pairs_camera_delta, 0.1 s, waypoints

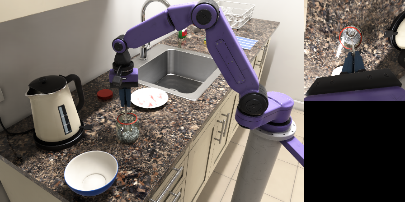R -93 5 915, 0 85 53, -100 4 -5, 9. Camera 624, 0 -84 -54

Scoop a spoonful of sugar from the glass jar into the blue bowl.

position x=+0 y=+0 z=+0 rotation rx=+0.1 ry=+0.0 rz=+0.0 grip=-9
